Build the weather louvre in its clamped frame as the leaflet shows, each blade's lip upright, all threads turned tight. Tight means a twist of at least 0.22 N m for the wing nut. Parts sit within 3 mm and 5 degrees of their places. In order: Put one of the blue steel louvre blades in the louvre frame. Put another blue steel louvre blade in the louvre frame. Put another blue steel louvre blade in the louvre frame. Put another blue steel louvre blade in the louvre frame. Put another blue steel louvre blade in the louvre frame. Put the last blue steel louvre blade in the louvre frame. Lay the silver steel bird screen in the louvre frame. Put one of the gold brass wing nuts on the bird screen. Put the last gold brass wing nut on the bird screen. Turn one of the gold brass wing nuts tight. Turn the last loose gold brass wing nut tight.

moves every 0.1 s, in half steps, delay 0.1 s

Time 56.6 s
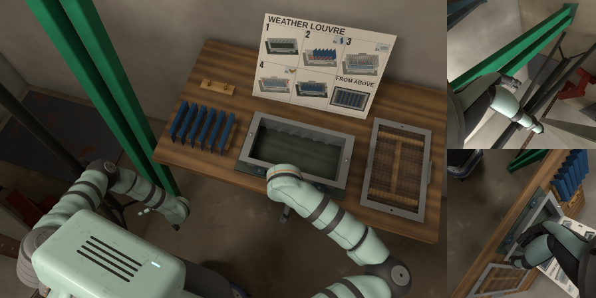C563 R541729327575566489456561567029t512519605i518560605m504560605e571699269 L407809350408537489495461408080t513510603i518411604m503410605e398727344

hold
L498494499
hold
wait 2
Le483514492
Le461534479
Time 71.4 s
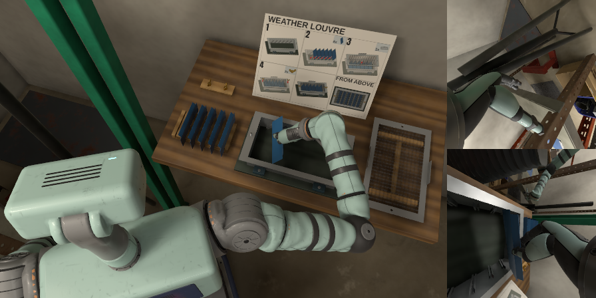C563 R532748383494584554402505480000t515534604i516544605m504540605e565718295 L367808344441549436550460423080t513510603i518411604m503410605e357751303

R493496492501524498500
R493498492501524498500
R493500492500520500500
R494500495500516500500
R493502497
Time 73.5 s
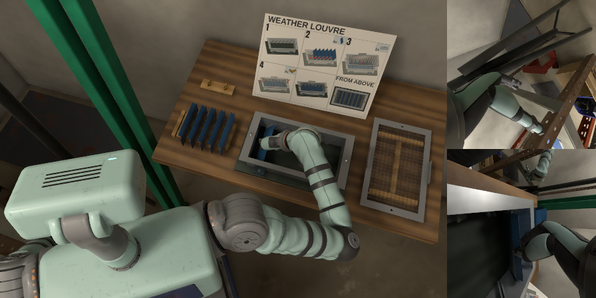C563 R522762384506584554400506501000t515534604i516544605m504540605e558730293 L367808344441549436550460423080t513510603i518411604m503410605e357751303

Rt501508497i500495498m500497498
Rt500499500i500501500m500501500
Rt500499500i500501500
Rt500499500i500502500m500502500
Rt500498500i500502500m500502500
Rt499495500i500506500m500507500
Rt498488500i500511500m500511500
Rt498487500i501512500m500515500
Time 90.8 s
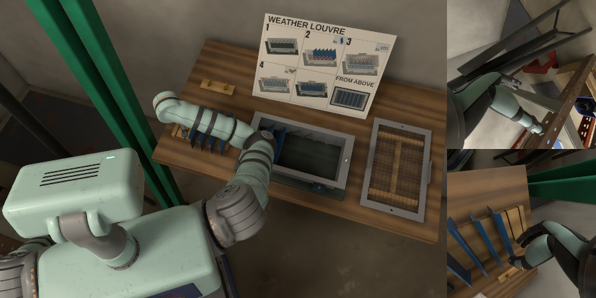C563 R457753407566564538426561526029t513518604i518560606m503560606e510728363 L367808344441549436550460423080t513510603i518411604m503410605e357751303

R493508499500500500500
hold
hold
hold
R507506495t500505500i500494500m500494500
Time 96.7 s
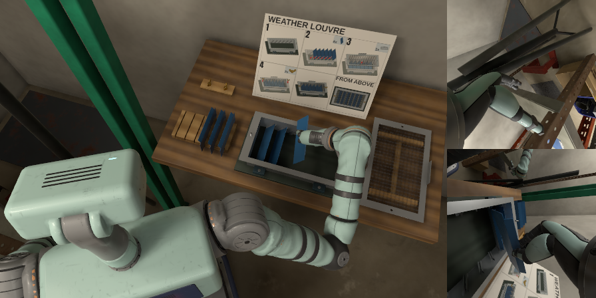C563 R552740375503581558401494514000t513532604i518540605m503541605e553736288 L367808344441549436550460423080t513510603i518411604m503410605e357750303

R518512491
R507504495
R501498496
hold
hold
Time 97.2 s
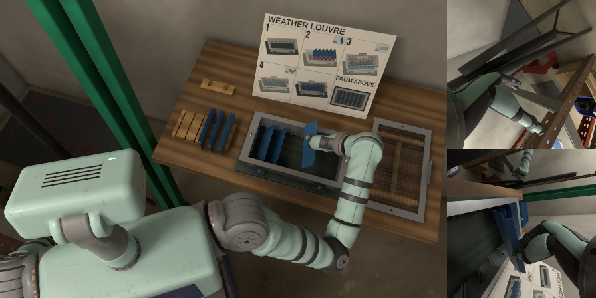C563 R555742374502582558401493514000t513532604i518540605m503541605e552736287 L367808344441549436550460423080t513510603i518411604m503410605e357750303

R494504501497488500500
R489512504497478500500
R489512504497486500500
R490512502
R489510501
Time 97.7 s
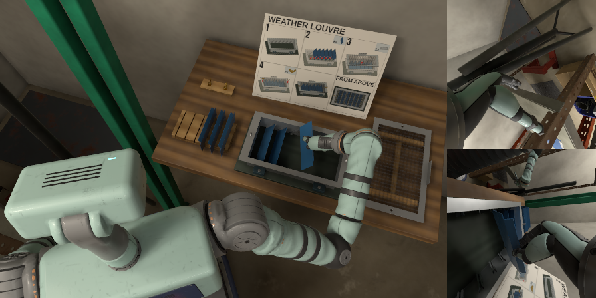C563 R553746375496583556400493504000t513532604i518540605m503541605e553735290 L367808344441549436550460423080t513510603i518411604m503410605e357750303

R490508500
R493502499
hold
hold
hold
R497496495501510498500
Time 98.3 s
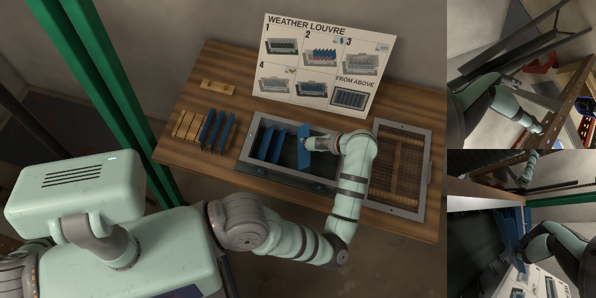C563 R552748375496583556400493504000t513532604i518540605m503541605e552737290 L367808344441549436550460423080t513510603i518411604m503410605e357750303

R493498492501520498500
R492498491502524501500
R492498494502524501500
R494500495500520500500
R494502495500514500500
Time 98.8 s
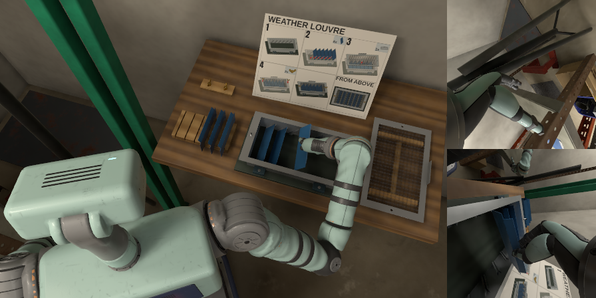C563 R551748374507583556403493523000t513532604i518540605m503541605e547742285 L367808344441549436550460423080t513510603i518411604m503410605e357750303

R493504497e484514500
R492506501500502500500
R489508501
R487512500
R486518502
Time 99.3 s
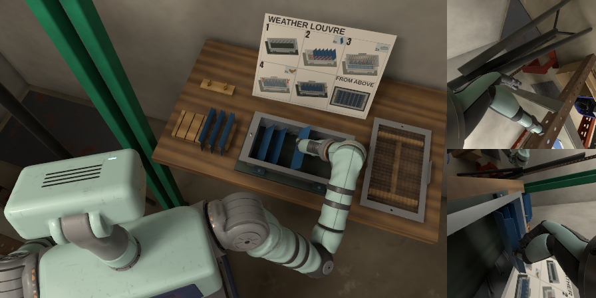C563 R549751375510583555404493528000t513532604i518540605m503541605e543745286 L367808344441549436550460423080t513510603i518411604m503410605e357750303

R482522503
R479524504
R479522504
R482520503
R483518502
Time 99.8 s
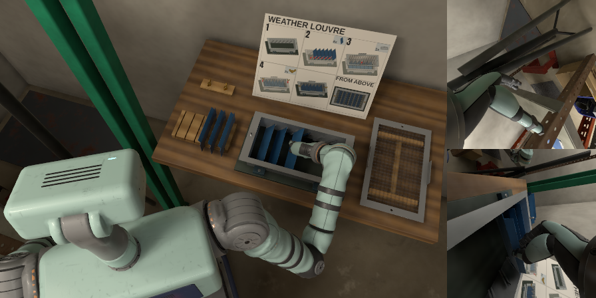C563 R544758376510583555404493528000t513532604i518540605m503541605e537749286 L367808344441549436550460423080t513510603i518411604m503410605e357750303

R486514502
R492508501
R496502499
hold
hold
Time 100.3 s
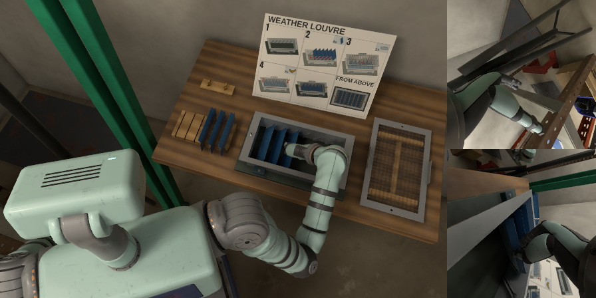C563 R542762377510583555404493528000t513532604i518540605m503541604e535751287 L367808344441549436550460423080t513510603i518411604m503410605e357750303

Rt504522490i498487494m501493496
Rt501508497i499495498m500497498
Rt500499500i500501500m500501500
Rt500499500
Rt500499500i500501501m500502500
Rt500498500i500502501m500502500
Rt500495500i500506500m499508500
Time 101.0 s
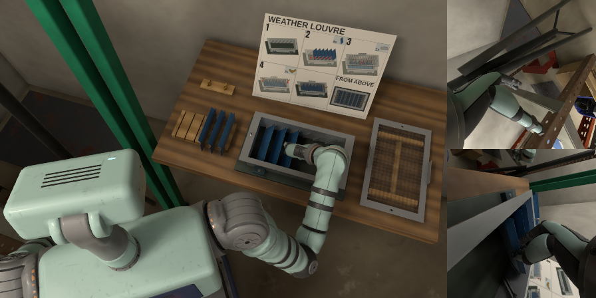C563 R542762377510583555404493528001t513530604i518543606m502543605e535751287 L367808344441549436550460423080t513510603i518411604m503410605e357750303

Rt500489500i500514499m500512500
Rt500487500i500516499m501514500
Rt500492500m501511500
Rt500498500m502506500
hold
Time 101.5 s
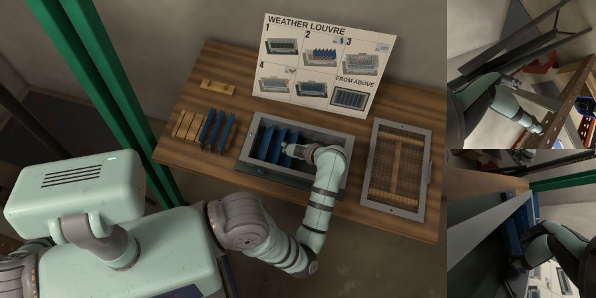C563 R542762377510583555404493528029t513517604i518559605m502558605e535751287 L367808344441549436550460423080t513510603i518411604m503410605e357750303

hold
hold
R500494497e496504505
R498488496
R497480497
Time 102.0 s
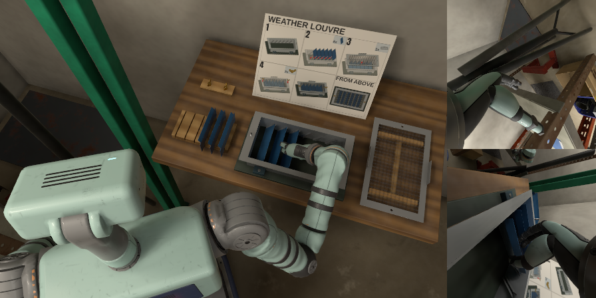C563 R542761377510583555404493528029t513518604i518560605m504560605e535751287 L367808344441549436550460423080t513510603i518411604m503410605e357751303

R492464501
R481448505
R461442510500500497500
R445442514498500493500e521488525
R427458523496500486500e513494541
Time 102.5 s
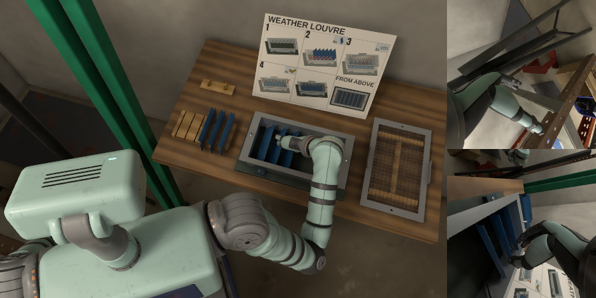C563 R534748380512583554404496528029t513519604i518560605m504560605e541747290 L367808344441549436550460423080t513510603i518411604m503410605e357750303

R412478529495502478500e509498553
R401488533494502475500e507496567
R396494534493500474500e505492586
R397496532491500472500e500486602
R397496532493502471500e490480615
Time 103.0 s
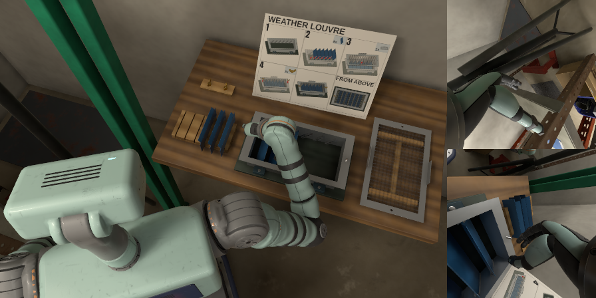C563 R508746389534581548407522529029t513519604i518560605m504560605e543745312 L367808344441549436550460423080t513510603i518411604m503410605e357751303

R397496532491502470500e475474626
R397498532490500471500e455472628
R396498534491500472500e436472623
R400500532493500474500e421474611
R409506530494500475500e417482587
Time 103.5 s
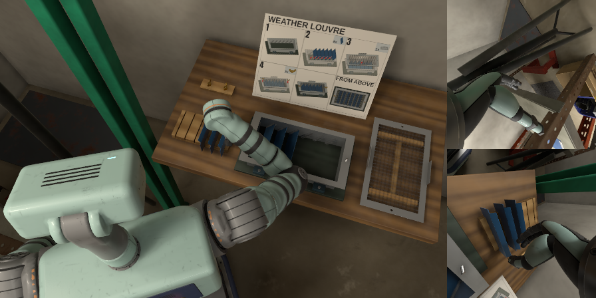C563 R478747400559570540419552528029t513519604i518560605m504560605e529737346 L367808344441549436550460423080t513510603i518411604m503410605e357750303

R421516524495500481500e421492557
R438528517496500486500
R453536511496500492500
R469532506
R482520503500498500500
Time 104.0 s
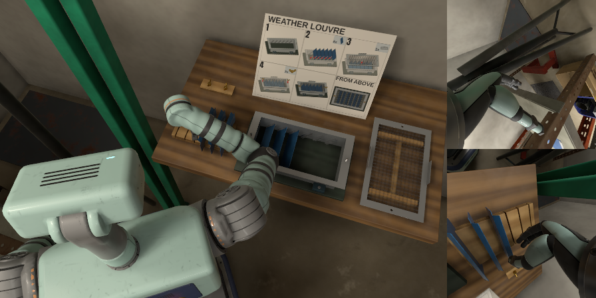C563 R465754404566565537425561527029t513519604i518560605m504560605e513737354 L367808344441549436550460423080t513510603i518411604m503410605e357751303

R492508501
R497500497500500500500
hold
hold
R509504495t500502500i500498500m500498500
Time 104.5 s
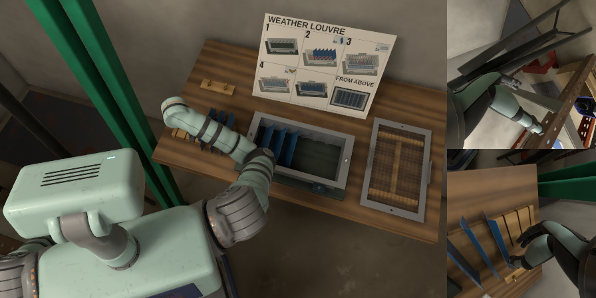C563 R464756404566565538425561526029t513519604i518560605m504560605e512738354 L367808344441549436550460423080t513510603i518411604m503410605e357750303

R516512493t500505500i500496500m500496500
R518516491
R515518491502500501500t500504500i500496500m500496500
R511514493t500504500i500496500m500496500
R507506495i500496500m500496500
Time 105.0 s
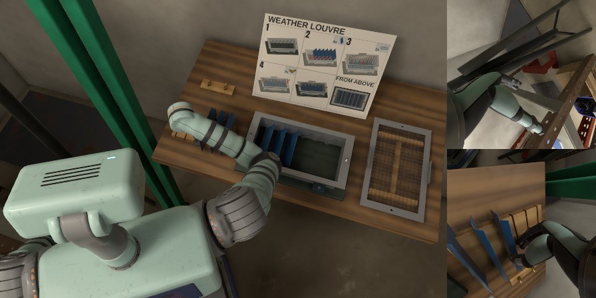C563 R468761403566565538425560527018t513524604i518555605m504554605e517739351 L367808344441549436550460423080t513510603i518411604m503410605e357750303

R503502497t500503500i500496500m500496500
Rt500503500i500496500m500496500
Rt500503500i500496500m500496500
Rt500504500i500496500m500496500
Ri500496500m500496500
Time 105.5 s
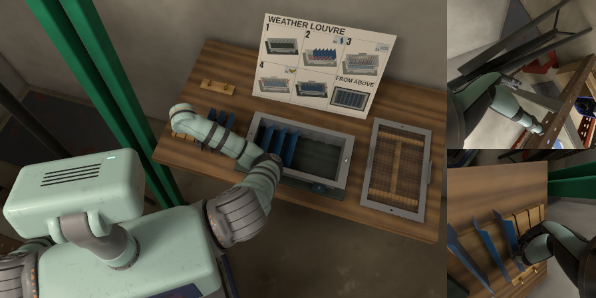C563 R468761403566565538425560526008t513529604i518549605m504548605e517740350 L367808344441549436550460423080t513510603i518411604m503410605e357750303

Rt499504500i500495500m500496500
Rt499504500i500495500m500496500
Rt500504500i500495500m500496500
Rt500502500i500497500m500498500
Rt501511495i499493496m500497498
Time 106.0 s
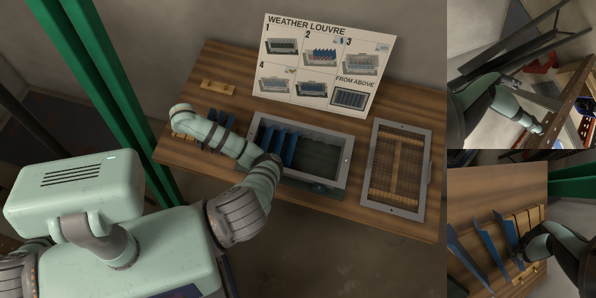C563 R468761403566565538425560526000t513532605i518543606m504544605e517740350 L367808344441549436550460423080t513510603i518411604m503410605e357750303

Rt503523489i498486492m500494496
Rt504530483i498481489m500491494
Rt505528485
hold
Rt506527485
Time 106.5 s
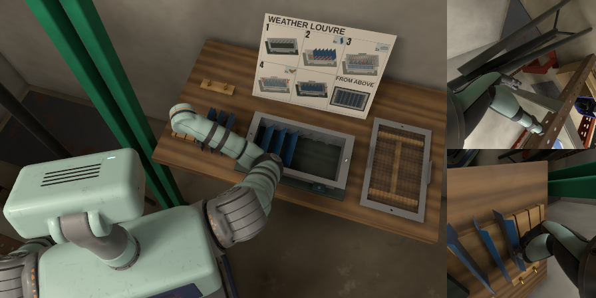C563 R468761403566565538425560526000t512534604i517542605m501543604e517740350 L367808344441549436550460423080t513510603i518411604m503410605e357750303

Rm503491495
hold
hold
hold
hold
hold
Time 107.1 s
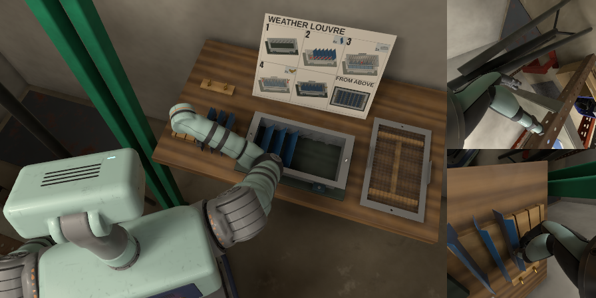C563 R468761403566565538425560526000t513534603i517543605m504544604e517740350 L367808344441549436550460423080t513510603i518411604m503410605e357750303

hold
R500490497
R500480497
R500462497
R500444497500500503500
R501428498501498506500
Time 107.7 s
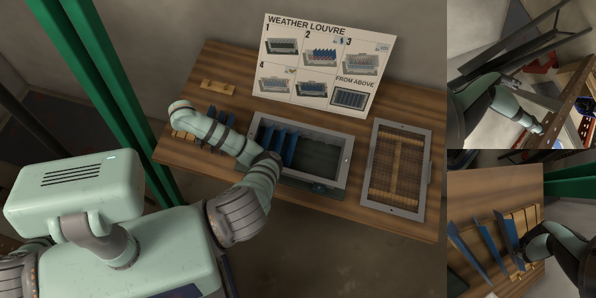C563 R468754403565566538424560526000t513535603i517543605m504543604e517738353 L367808344441549436550460423080t513510603i518411604m503410605e357750303

R505420497502498507500e521452535
R520426491504498511500e541450525
R541442484503498515500e554470497
R566466476503496515500e567500462
R586484469505496517500e573522428
